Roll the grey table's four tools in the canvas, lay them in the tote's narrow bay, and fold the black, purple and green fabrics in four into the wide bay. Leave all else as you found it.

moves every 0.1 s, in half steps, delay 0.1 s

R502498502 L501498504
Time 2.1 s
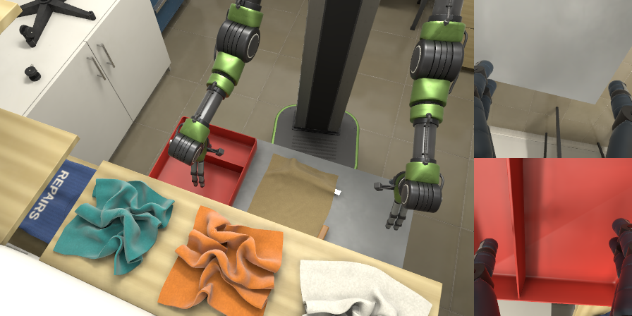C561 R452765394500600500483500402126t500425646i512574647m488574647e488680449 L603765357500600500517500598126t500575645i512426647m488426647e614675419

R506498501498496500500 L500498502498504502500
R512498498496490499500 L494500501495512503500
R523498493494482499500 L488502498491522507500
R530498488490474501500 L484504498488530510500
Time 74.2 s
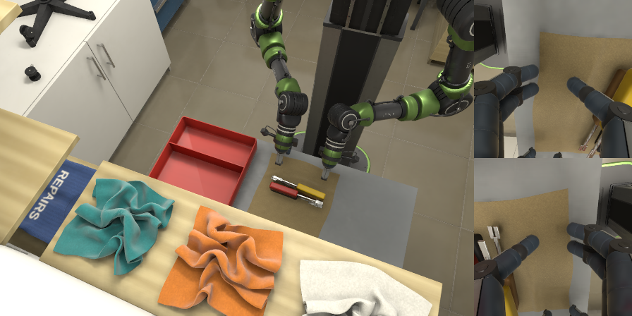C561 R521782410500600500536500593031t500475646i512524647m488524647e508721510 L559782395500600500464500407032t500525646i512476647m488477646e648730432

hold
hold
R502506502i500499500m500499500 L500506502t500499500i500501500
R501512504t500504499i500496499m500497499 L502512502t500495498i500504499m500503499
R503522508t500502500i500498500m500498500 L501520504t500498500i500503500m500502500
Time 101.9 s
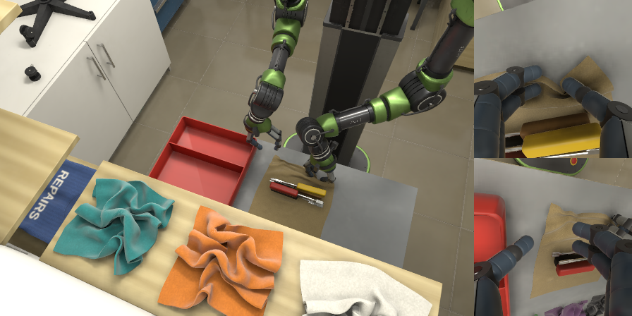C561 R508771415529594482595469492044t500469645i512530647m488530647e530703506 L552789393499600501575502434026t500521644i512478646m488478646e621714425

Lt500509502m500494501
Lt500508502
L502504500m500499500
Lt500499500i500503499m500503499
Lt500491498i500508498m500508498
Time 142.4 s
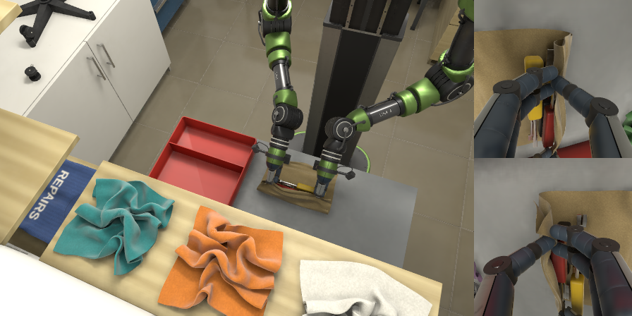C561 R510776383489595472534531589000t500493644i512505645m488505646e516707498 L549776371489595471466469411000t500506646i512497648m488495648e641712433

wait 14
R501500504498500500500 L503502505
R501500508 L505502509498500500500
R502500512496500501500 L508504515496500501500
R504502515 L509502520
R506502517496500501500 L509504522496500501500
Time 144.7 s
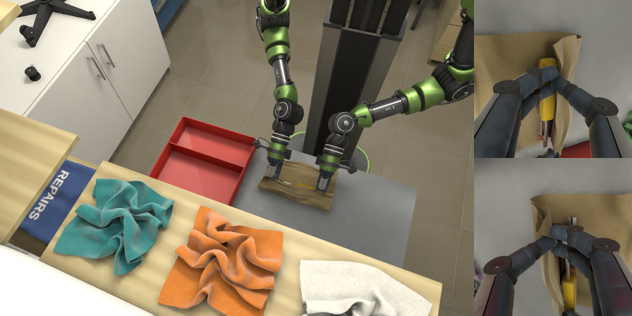C561 R511777388488594468534534588000t500493644i512505645m488505646e514706503 L552777376488594468466465413000t500506646i512497648m488495648e645711432

R506504517496500501500 L509504520
R504502515496500501500 L508506517498500502500
R502502510 L508506513
hold
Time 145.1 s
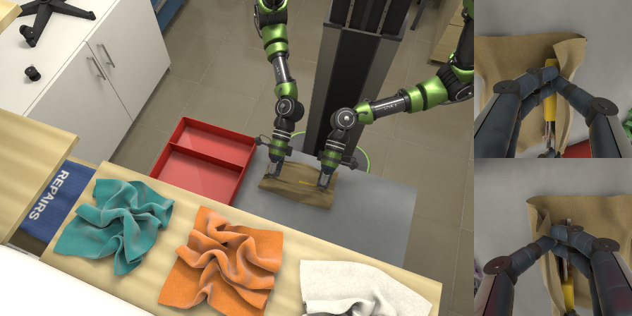C561 R512777390487593465534537587000t500493644i512505645m488505646e512704505 L553778379487593466467463413000t500506646i512497648m488495648e648710431

hold
hold
hold
hold
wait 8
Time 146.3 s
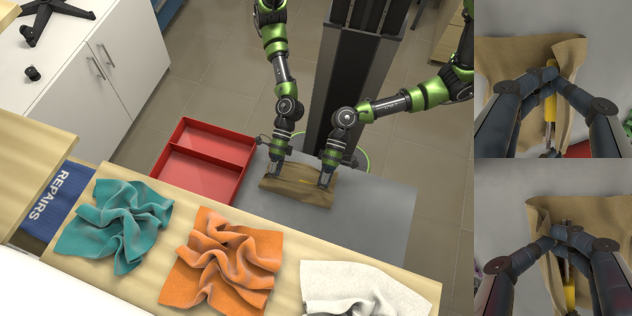C561 R512777391487593465533537587000t500493644i512505645m488505646e512704506 L553778380486593466467463413000t500506646i512497648m488495648e648710431

hold
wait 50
L500502498
L499502496
L499502494
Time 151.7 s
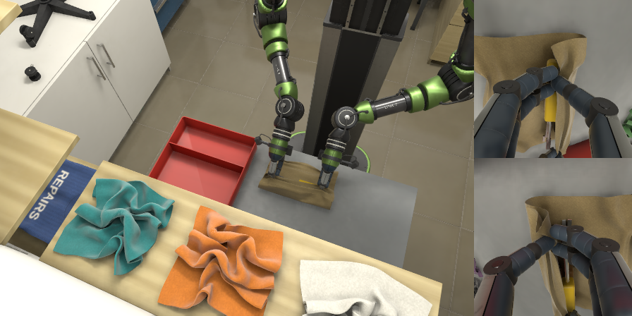C561 R512777391487593465533537587000t500493644i512505645m488505646e512704506 L553778380486593466467463413000t500506646i512497648m488495648e648710431

L497502492
L498502490
L498500490
L499498492
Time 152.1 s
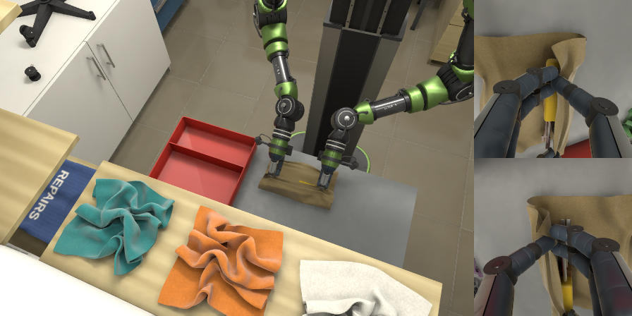C561 R512777391487593465533537587000t500493644i512505645m488505646e512704506 L553778379486593466467463413000t500506646i512497648m488496648e648710431

L499498494
L499496494
Lm500509496
L499496496t500494497i500504497m500505497
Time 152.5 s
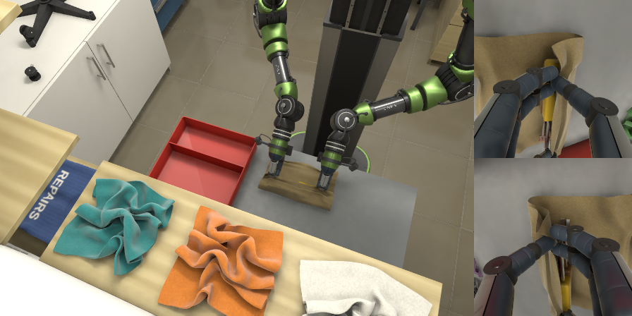C561 R512777391487593465533537587000t500493644i512505645m488505646e512704506 L553777378487593466467463413000t500506646i512497648m488495648e647710432

L499496496t500503498i500496498m500497498
L499496496t500509499i500489499m500491499
L499496494t500502500i500496499m500498499
L499496494t500509501i500490500m500491500
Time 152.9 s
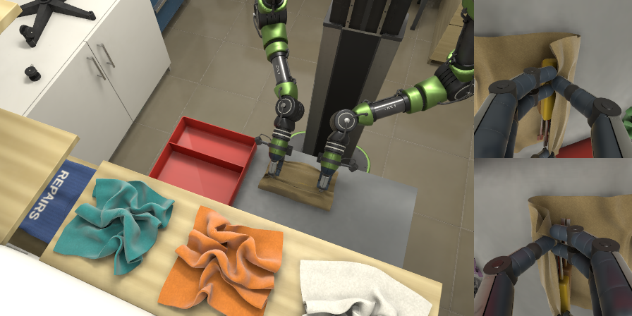C561 R512777391487593465533537587000t500493644i512505645m488505646e512704506 L552777377487593466467463413000t500509645i512494646m488493646e647710432

L497496493t500504500i500495500m500495500
L497496493t500509500i500491500m500491500
L499496494t500503500i500496500m500496500
L499496494498500500500t500507500i500493500m500493500
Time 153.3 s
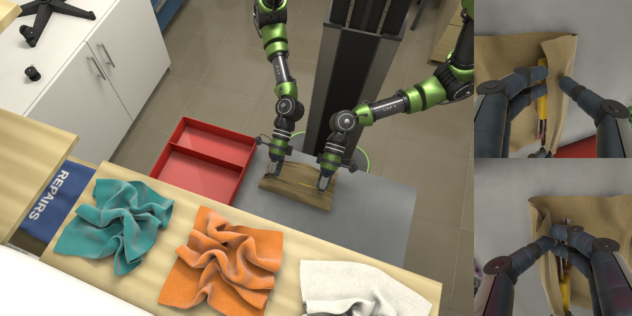C561 R512777391487593465533537587000t500493644i512505645m488505646e512704506 L552776376487593466467463413014t500516645i512485646m488485646e646710432

L499496494t500504500i500496500
L497498493t500507500i500493500m500493500
L497498493t500504500i500496500m500496500
L497496493t500506500i500494500m500494500
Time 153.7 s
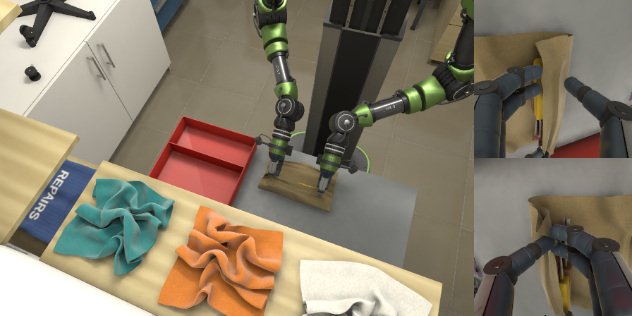C561 R512777391487593465533537587000t500493644i512505645m488505646e512704506 L551775374487593465467463413026t500522645i512479646m488479646e645711432

L499496494
L499496494t500506500i500494500m500494500
L499498494
L499498496
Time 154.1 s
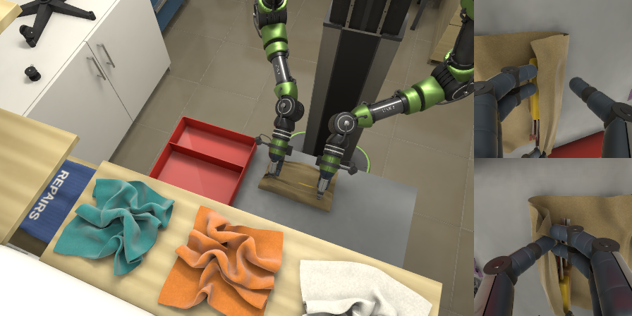C561 R512777391487593465533537587000t500493644i512505645m488505646e512704506 L551775373487593465467463413038t500528645i512473646m488473646e645711433

hold
hold
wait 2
R500498500t500502499i500499499m500499499 L500498502502500500500t500506500i500494500m500494500
R500496498t500489501i500512501m500512501 L500496500504500499500
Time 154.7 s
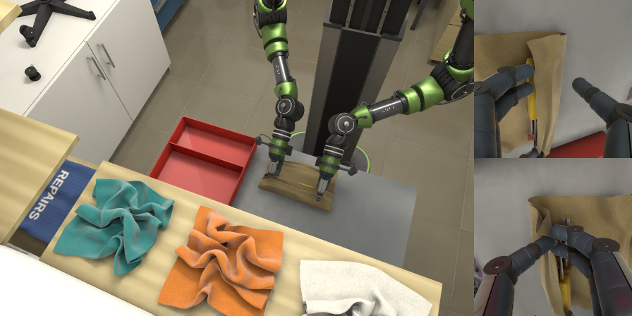C561 R512777391487593465533537587000t500493644i512505645m488505646e512704506 L551775373487593465467463413044t500531645i512470646m488470646e644711433

R499494496t500475502i500526501m500526501 L500494498506500499500
R497492493t500471502i500524502 L498494498507500497500
R497492493i500522501m500522501 L498494498507500497500
R497492493t500489500i500512500m500512500 L498492498507500497500
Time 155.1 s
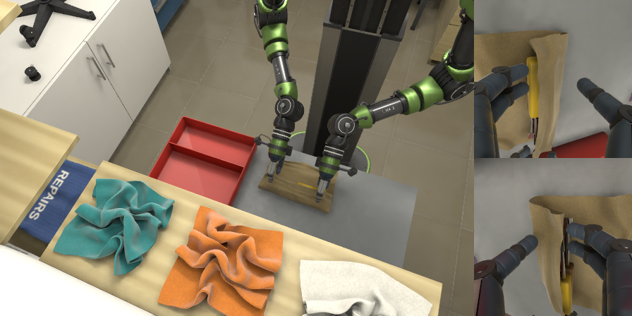C561 R512777390487593465533537587040t500470646i512527647m488527647e512704505 L550774372488594468466466412055t500537645i512465646m488465646e643711433

R499492494 L498492498508500497500
R499492494 L498492498508500497500
R499492494 L498494498506500499500
R499494496 L500496498506500499500
